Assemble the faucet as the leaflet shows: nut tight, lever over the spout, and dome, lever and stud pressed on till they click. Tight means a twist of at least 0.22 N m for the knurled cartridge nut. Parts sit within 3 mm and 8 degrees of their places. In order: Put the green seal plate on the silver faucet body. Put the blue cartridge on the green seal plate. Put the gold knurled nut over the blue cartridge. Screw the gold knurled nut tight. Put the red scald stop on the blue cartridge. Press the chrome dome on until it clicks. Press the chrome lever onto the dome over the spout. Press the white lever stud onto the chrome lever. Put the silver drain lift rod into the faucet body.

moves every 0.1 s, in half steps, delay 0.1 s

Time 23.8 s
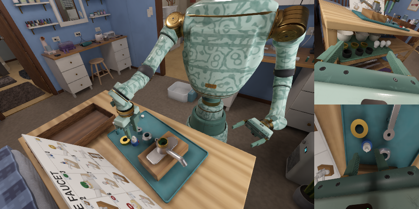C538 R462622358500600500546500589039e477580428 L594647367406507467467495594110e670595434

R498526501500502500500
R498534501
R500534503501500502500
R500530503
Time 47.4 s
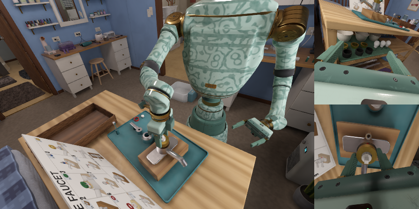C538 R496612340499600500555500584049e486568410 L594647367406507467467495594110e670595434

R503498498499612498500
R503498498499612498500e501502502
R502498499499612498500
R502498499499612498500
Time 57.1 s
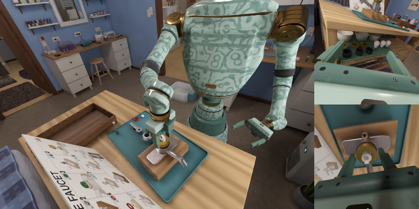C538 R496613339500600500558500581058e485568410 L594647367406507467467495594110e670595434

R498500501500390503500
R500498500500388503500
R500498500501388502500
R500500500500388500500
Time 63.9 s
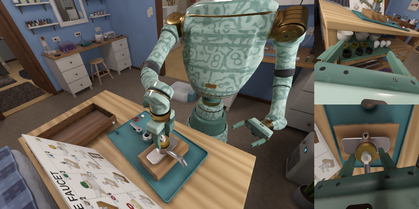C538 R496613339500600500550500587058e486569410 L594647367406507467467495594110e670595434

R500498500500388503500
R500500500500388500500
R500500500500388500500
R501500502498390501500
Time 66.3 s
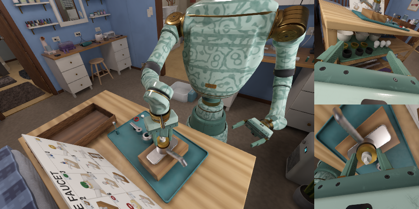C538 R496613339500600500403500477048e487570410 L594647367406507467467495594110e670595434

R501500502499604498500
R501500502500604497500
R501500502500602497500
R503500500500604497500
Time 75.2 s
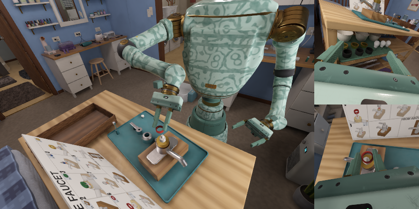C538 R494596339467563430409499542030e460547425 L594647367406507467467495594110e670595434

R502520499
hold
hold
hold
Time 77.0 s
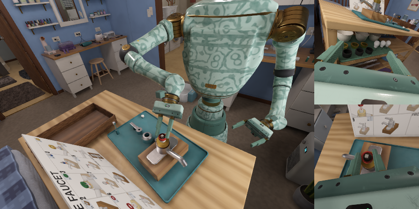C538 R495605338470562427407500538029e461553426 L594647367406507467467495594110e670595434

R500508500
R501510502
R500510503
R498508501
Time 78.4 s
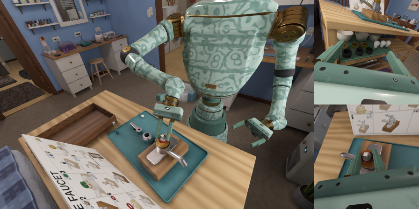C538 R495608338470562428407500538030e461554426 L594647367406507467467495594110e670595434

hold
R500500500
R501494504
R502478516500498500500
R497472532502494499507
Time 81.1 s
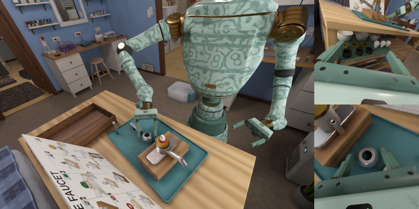C538 R477634363500567426400500500070e450556457 L594647367406507467467495594110e670595434

hold
hold
R501500502500500500478
hold
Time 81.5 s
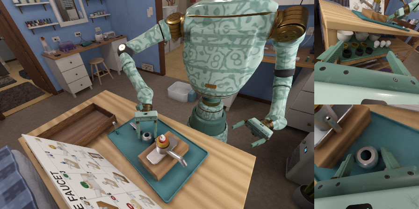C538 R476635362499567426400500501070e450558456 L594647367406507467467495594110e670595434

hold
hold
hold
R500498500500500500493
hold
R500500500500500500504
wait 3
R500480500
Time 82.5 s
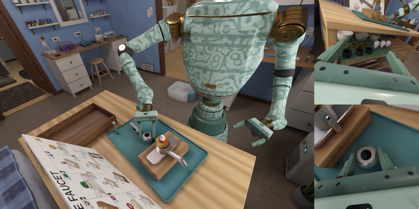C538 R476636362499567426400500501053e451558456 L594647367406507467467495594110e670595434

R500456500
R502432499
R502416499
R507410492
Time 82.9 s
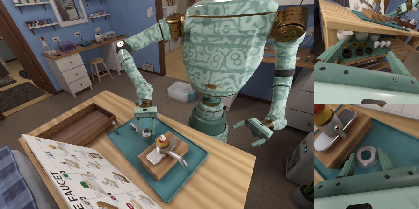C538 R476627362499567426400500501053e449552458 L594647367406507467467495594110e670595434

R514408482500504500500
R524414469500506500500
R534422456501508502500e504460449
R543436444501512502500e513468427
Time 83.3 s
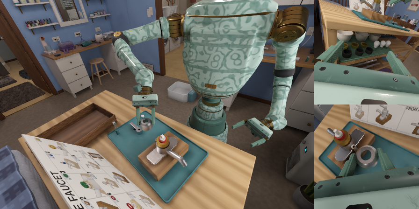C538 R479607358497567426400500504053e447541456 L594647367406507467467495594110e670595434

R551448438500514500500e523478415
R553462434498514501500
R549476440498512501500
R538500454500510500500
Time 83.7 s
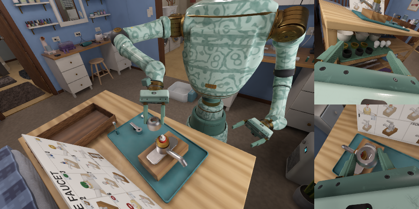C538 R490596345490567427401499513053e452536438 L594647367406507467467495594110e670595434

R524524472500506500500
R511536489
R503538498
R500536500
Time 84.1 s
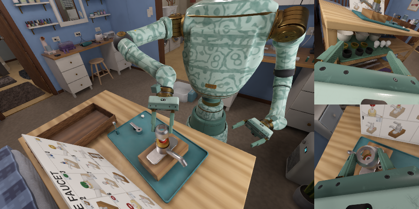C538 R496600338486567427402499518053e457540428 L594647367406507467467495594110e670595434

R501530502
R500518503
hold
hold
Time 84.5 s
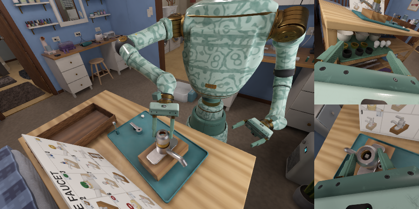C538 R496606338486567427402499518053e458544428 L594647367406507467467495594110e670595434

hold
R500500500
R499502498
R499506498
R500506500499500498500
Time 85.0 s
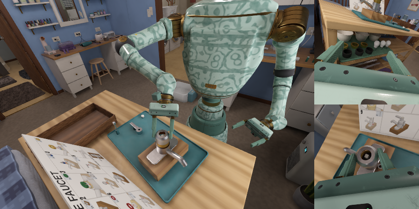C538 R495606338486567427402499518053e458544428 L594647367406507467467495594110e670595434

R501506502
R500508500
R500510500
R500510500
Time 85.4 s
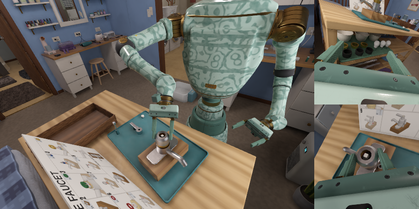C538 R495608338486567427402500518053e458545428 L594647367406507467467495594110e670595434

R500510500
R500510500
R500510500
R500510500
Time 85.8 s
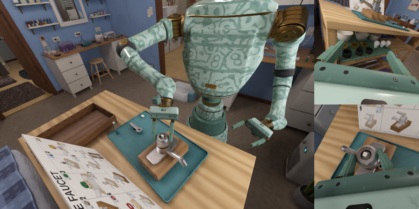C538 R495611338486567427402500518053e458547428 L594647367406507467467495594110e670595434

R500508500
R500504500
R500500500
hold
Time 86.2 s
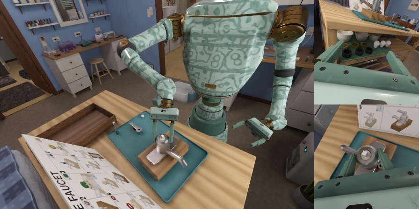C538 R495612338486567427402500518053e458548428 L594647367406507467467495594110e670595434

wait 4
R500502500500500500490
R500504500
R500508500
R500512500
R500516500
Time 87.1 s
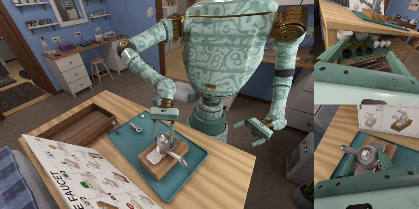C538 R495612338486566427402500518053e459548428 L594647367406507467467495594110e670595434

R500520500
R500524500
R499500498502500499500
hold
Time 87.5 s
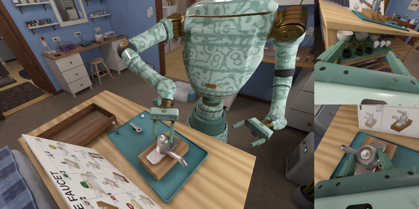C538 R495612338486566426402500518053e459549428 L594647367406507467467495594110e670595434

hold
hold
hold
hold
R500500500503500500512
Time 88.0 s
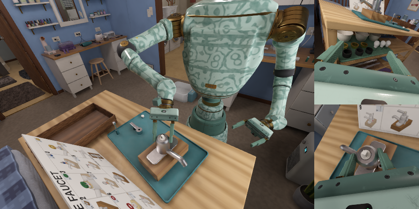C538 R495612338486566426402500518053e458548428 L594647367406507467467495594110e670595434

hold
R500500500502500499500
hold
R501494504
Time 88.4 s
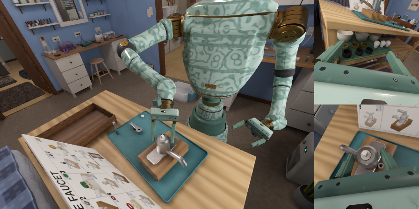C538 R495612338486567427402499518065e459548427 L594647367406507467467495594110e670595434

R503478513
R501464524501506494500
R493460540504518479500
R484466548509530466497
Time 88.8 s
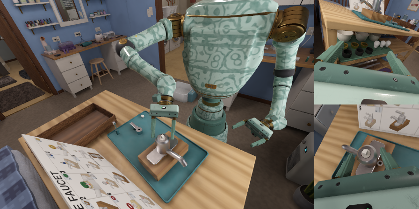C538 R496608341486568428402501520065e457546430 L594647367406507467467495594110e670595434

R476486544514540459500
R474506535516546455500
R473516531514550456500
R472520529515552461496
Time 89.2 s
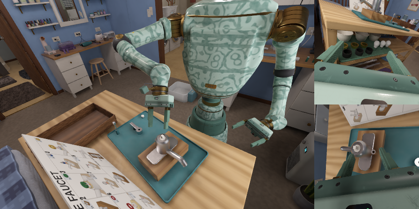C538 R491604350488577438416526548062e452543437 L594647367406507467467495594110e670595434

R472520529516552462500
R469520529516552462500
R471520527516554465500
R472520529517556469496
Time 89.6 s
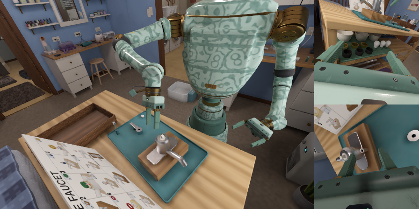C538 R485609356491587452453539579058e451543441 L594647367406507467467495594110e670595434

R472518529518558471500e496494508
R472518529517558472500e496490505
R470518530517558477500
R470518530519558478496
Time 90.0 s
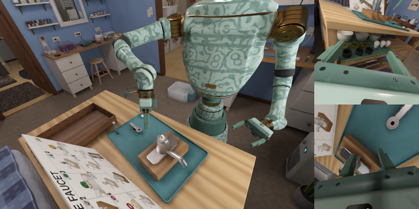C538 R478613363494594467501533594054e450543443 L594647367406507467467495594110e670595434

R472518529518560481500
R472518529519560483500
R472518529519560485500
R472520529522560489497
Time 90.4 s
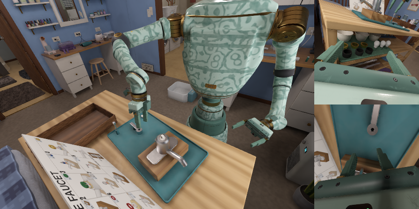C538 R472618369497598483548517586050e450542444 L594647367406507467467495594110e670595434

R473526528521558491500
R477532523516550495500
R485536514510530497500
R495532506504512499500
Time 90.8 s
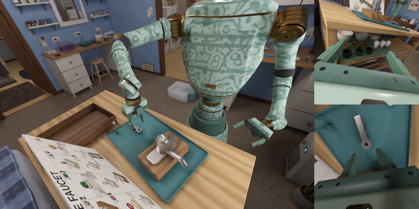C538 R466624375500600498581502559047e451543442 L594647367406507467467495594110e670595434

R500518503
R500504500500500500500
hold
hold
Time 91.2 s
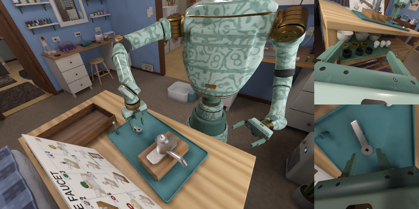C538 R465628376500600500584500554047e451545441 L594647367406507467467495594110e670595434

R500510500
R503522500498502501500
R503530500
R500532500
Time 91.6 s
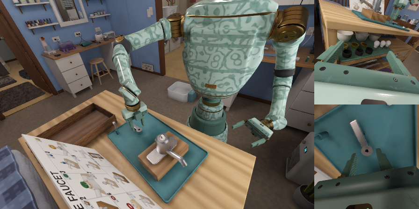C538 R465631376500600500584500554047e452547441 L594647367406507467467495594110e670595434

R500528500
R500522500
R501512502
hold
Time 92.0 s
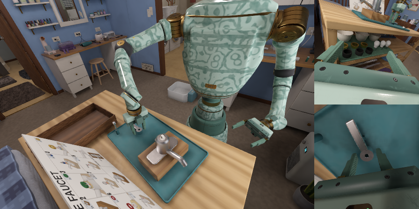C538 R465637376500600500585500553047e453550440 L594647367406507467467495594110e670595434

R500498500500502500500
hold
R500500500500500500478
hold
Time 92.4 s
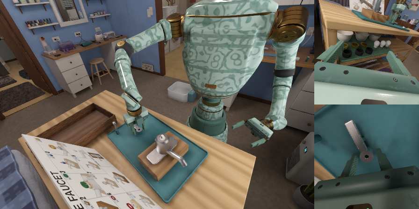C538 R465637376500600500585500553047e453550440 L594647367406507467467495594110e670595434

hold
hold
R501498502500500500492
hold
hold
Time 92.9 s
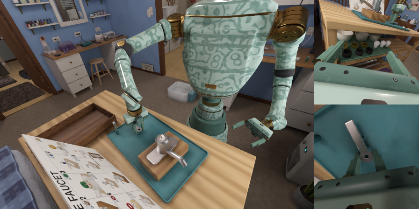C538 R466637376500600500585500553031e453550440 L594647367406507467467495594110e670595434

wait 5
R500476500e496480501
R502450499500502500500
R506428495500516500500
R513414487500534500500
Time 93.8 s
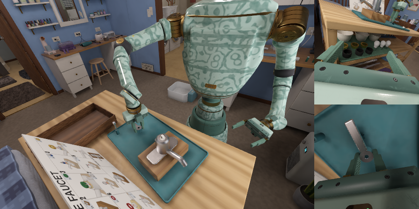C538 R466632376500600499585501552031e452547440 L594647367406507467467495594110e670595434

R519422478502552499500
R522440473502564499500
R525456471502570499500
R524468472502570499500
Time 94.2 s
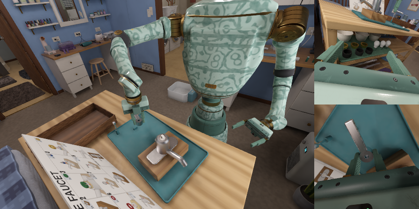C538 R469616372500600500598500518031e452538438 L594647367406507467467495594110e670595434

R524476472500570500500
R524478472499570498500
R525478473499568498500e517472469
R525480473500568500500
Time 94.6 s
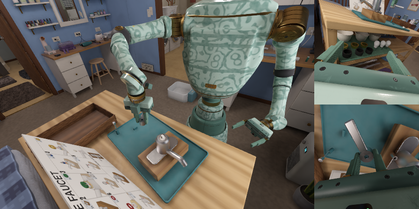C538 R475610365500600500593500464031e455533431 L594647367406507467467495594110e670595434

R525480471500570500500
R524480472500570500500
R522480473499570498500
R525480473499570498500
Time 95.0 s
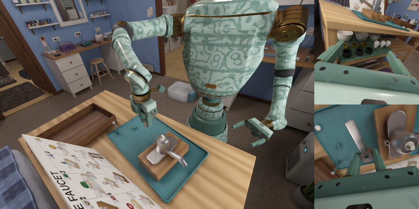C538 R480606359500600500562500421031e459527424 L594647367406507467467495594110e670595434

R525480473500570500500
R525480471500568500500
R524480472500568500500
R524480472499570498500
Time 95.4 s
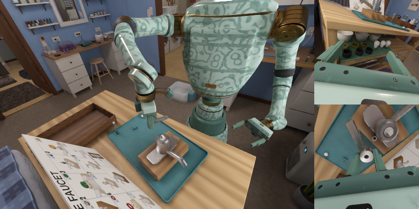C538 R485602352500600500513500401031e465523417 L594647367406507467467495594110e670595434

R525480473499570498500
R525480473500568500500
R524480472500570500500e539470472
R525482473500568500500e550458470
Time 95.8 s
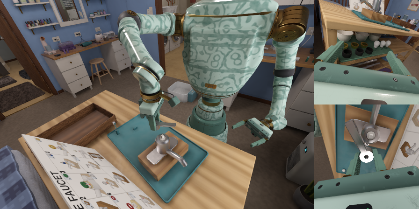C538 R491598346500600500460500408031e472518411 L594647367406507467467495594110e670595434

R525490476500564500500e575440466
R519500478500556500500e590440464
R508514484498536501500e563478470
R501526492499514498500e526504485
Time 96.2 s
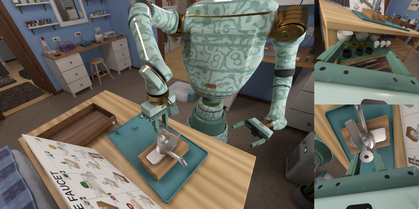C538 R496596341500600501421501438031e487507404 L594647367406507467467495594110e670595434

R499520498499504498500e502512493
Re497504500
hold
hold
